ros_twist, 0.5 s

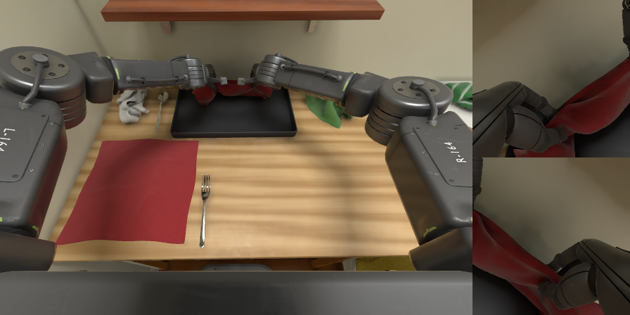R 721 -66 928, 24 7 -97, 97 3 25, 0, tips 17 38 103, 22 50 106, 3 49 105, -11 44 103, -23 44 92. L 719 81 927, 25 -13 -96, -97 -1 -25, 2, tips 16 -32 105, 20 -48 105, 4 -46 105, -11 -47 103, -23 -44 92. Base. Head 0 57. Camera 126 0 1391, 54 0 -84, 0 -100 0

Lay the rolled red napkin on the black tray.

right_twist: {linear: {x: -0.054, y: 0.001, z: -0.034}, angular: {x: 0.00, y: 0.26, z: 0.00}}
right_gripper: {position: 0.000}
right_thumb: {thumb_x: 0.000, thumb_y: 0.000, thumb_z: 0.000}
right_index: {index_x: 0.000, index_y: 0.000, index_z: 0.000}
right_middle: {middle_x: 0.000, middle_y: 0.000, middle_z: 0.000}
right_ring: {ring_x: 0.000, ring_y: 0.000, ring_z: 0.000}
right_little: {little_x: 0.000, little_y: 0.000, little_z: 0.000}
left_twist: {linear: {x: -0.052, y: 0.000, z: -0.034}, angular: {x: 0.00, y: 0.26, z: -0.01}}
left_gripper: {position: 0.000}
left_thumb: {thumb_x: 0.000, thumb_y: 0.000, thumb_z: 0.000}
left_index: {index_x: 0.000, index_y: 0.000, index_z: 0.000}
left_middle: {middle_x: 0.000, middle_y: 0.000, middle_z: 0.000}
left_ring: {ring_x: 0.000, ring_y: 0.000, ring_z: 0.000}
left_little: {little_x: 0.000, little_y: 0.000, little_z: 0.000}
cmd_vel: {linear: {x: 0.000, y: 0.000}, angular: {z: 0.000}}
head: {pan: 0.00, tilt: 0.00}
